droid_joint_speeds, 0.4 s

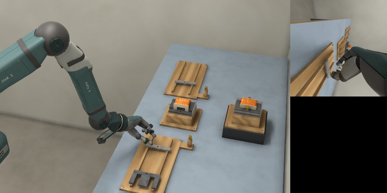R joints 45 57 109 -46 -64, 477 -453 59, 1 -78 -63, 100 1 0, 16, tips 15 25 125, 15 68 126, 6 43 75. Torso joints 739. Base. Camera -677 -789 1082, 78 24 -57, 30 -96 0

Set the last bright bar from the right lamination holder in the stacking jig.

[0.01, 0.18, -0.12, -0.04, 0.01, 0.84, 0.000, 0.000, 0.000, 0.000, 0.000, 0.000, 0.000, 0.000, 0.000, 0.000, 0.000, 0.000, 0.000]
